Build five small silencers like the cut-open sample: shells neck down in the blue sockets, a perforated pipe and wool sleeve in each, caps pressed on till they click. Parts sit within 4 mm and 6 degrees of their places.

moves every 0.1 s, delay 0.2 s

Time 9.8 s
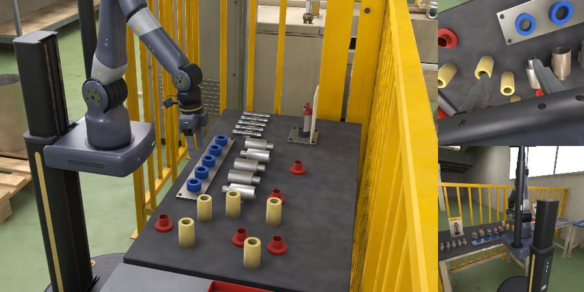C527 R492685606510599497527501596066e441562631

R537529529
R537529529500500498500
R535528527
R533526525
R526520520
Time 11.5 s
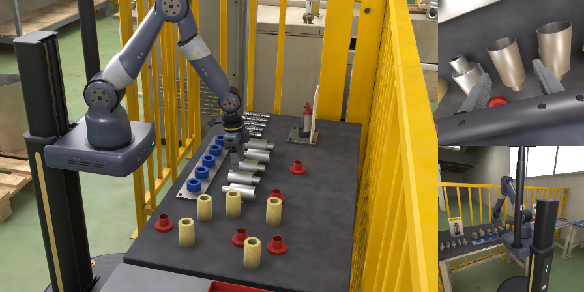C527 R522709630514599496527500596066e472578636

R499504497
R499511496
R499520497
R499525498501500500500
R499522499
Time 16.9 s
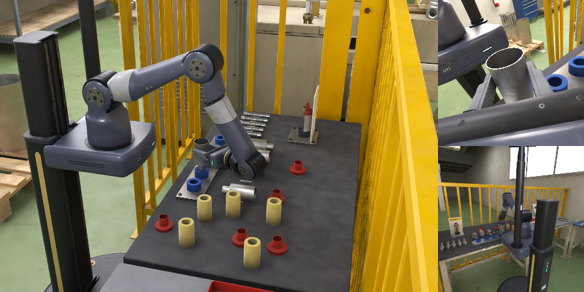C527 R490700638431513571571499570048e495617611

R499507500
hold
hold
hold
hold
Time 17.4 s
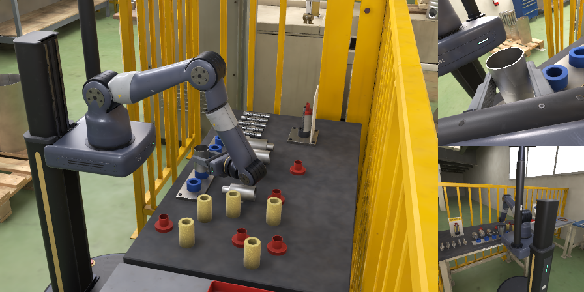C527 R490704638431514571571499570048e496621611

hold
R499499501
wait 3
R499499500500500500510
R499499500500500500509
hold
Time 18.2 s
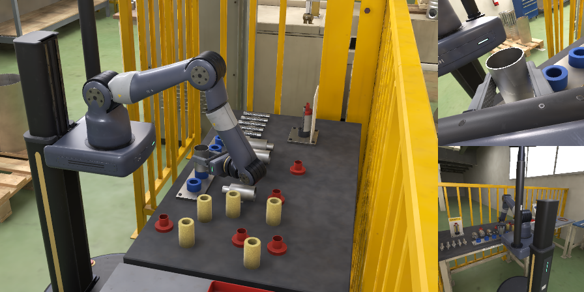C527 R490704639431514571571499570054e496621611

hold
R499497500
R499491500
R499481500
R499470499
R501469497499499499509
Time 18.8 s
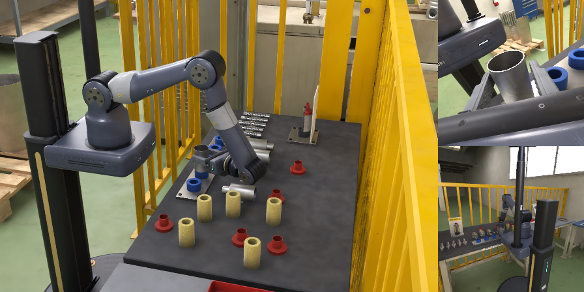C527 R490702639431514571571500570057e495617611

R504477494498498497500
R510490490497495494500
R516504485496493491500
R520513481495491489500
R523516477494489487500
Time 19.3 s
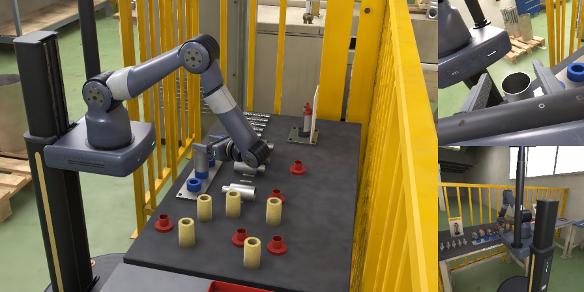C527 R493691635428521566568498574066e492609613

R525516476494489487500
R526515475493489487500
R527514474493489487500
R529511475493489487500
R531510474492489487500
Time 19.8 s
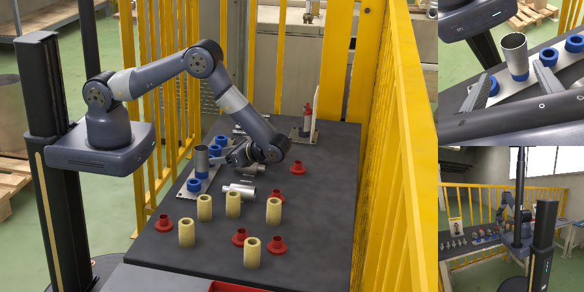C527 R507699622425545548551493586066e495614614

R531508474492489487500
R529507475492489489500
R527508478493491490500
R520511484495493493500
R510512491497496496500
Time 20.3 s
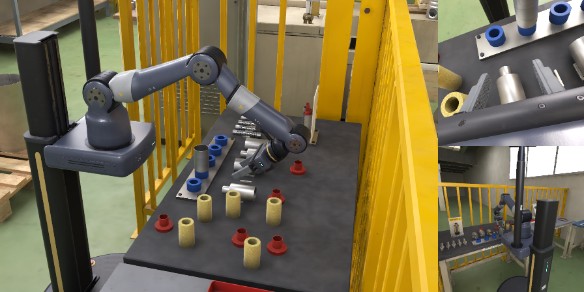C527 R523704608429566525531497595066e497620616

R503510497498498498500
hold
hold
hold
R499511499
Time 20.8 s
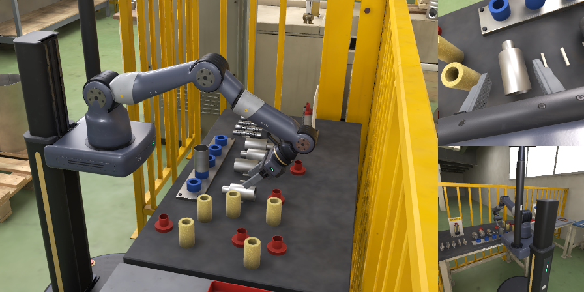C527 R528709605432571519526500597066e499624616

R499522499500501499500
R499529499
R499527500500500500460
R499519500500500500460
R499508500500500499460
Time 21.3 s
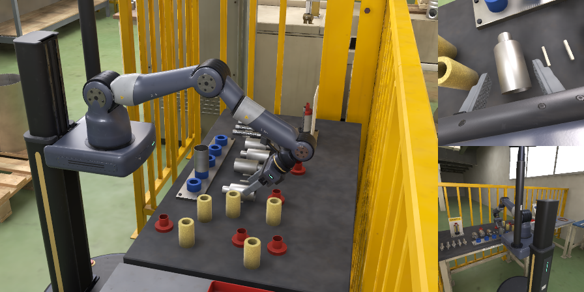C527 R528718605432571519527500596066e500632615

R499501500500500499460
R499500500500500500490
R499500500500500500490
R499500500500500500490
hold
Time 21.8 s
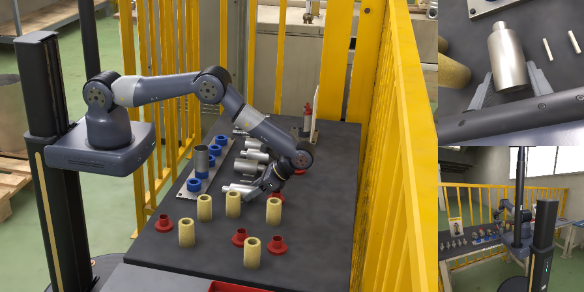C527 R528722605432571519527500596048e500633615

hold
R499495500
R498491500500499499500
R495488500500497497500
R493489500499495494500
R491488501498492490500
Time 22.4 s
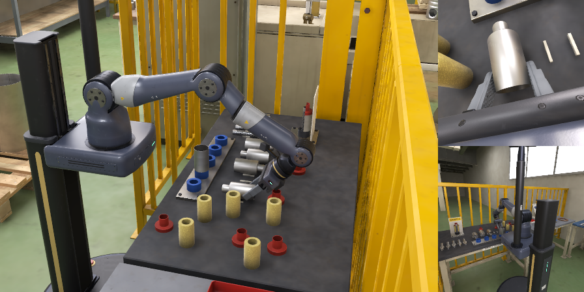C527 R527719605433572518525499597048e500628615

R488487501498489488500
R486487501498488487500
R486488500499488486500
R487488501499488485500
R487489502500488486500
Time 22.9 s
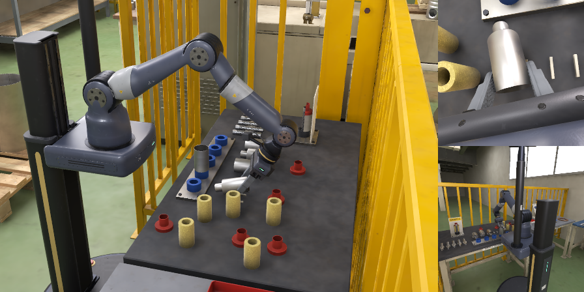C527 R521713605449586503506499600048e492605620

R487489502501489486500
R487489502501488486500
R487488502502488486500
R487489503503488486500
R487488503504488486500
